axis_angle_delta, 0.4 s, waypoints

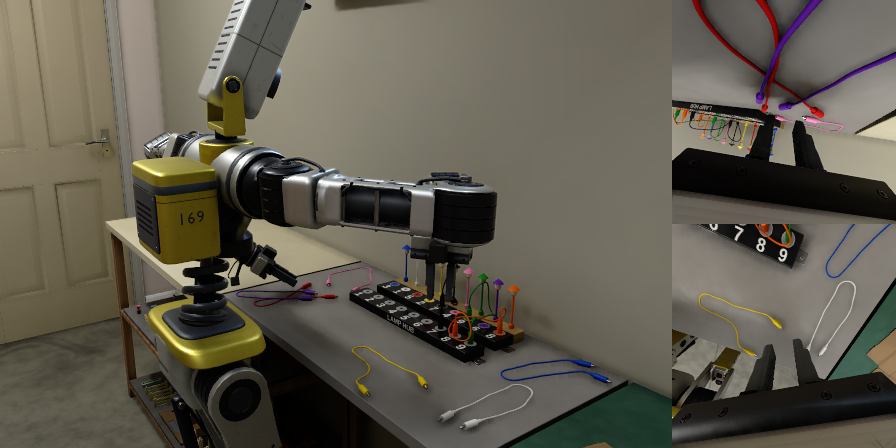R 355 -263 195, 0 0 -100, 59 -81 0, 25. L 341 311 48, 73 -37 -57, 45 89 0, 25. Base. Camera -415 -1078 643, 53 81 -27, 84 -55 -1

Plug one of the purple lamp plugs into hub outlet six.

right position: 0.0 0.0 0.0
left position: 3.8 -1.8 -2.5; rotation: -0.03 -0.04 1.00 1.1
